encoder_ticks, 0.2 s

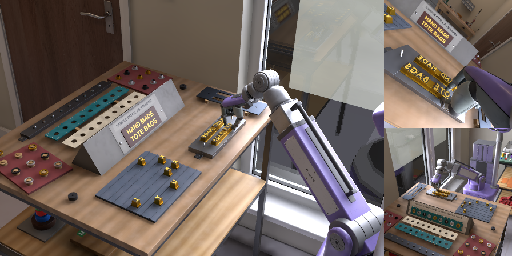R joints 24 124 53 14 -88 -19, 568 -171 34, 1 0 -100, 100 -2 1, 0, tips 15 33 122, 16 64 122, 7 33 70, -8 29 65, -17 31 57. Torso joints 289. Base. Camera -86 1203 1021, 42 -72 -55, -86 -51 1
2325,3454,53,2204,1043,1832,0,15,33,122,16,64,122,7,33,70,-8,29,65,-17,31,57,289,0,0,2048

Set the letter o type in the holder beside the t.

2325,3461,55,2204,1036,1834,1,15,32,122,16,64,123,7,32,70,-7,29,64,-17,31,58,289,0,0,2048
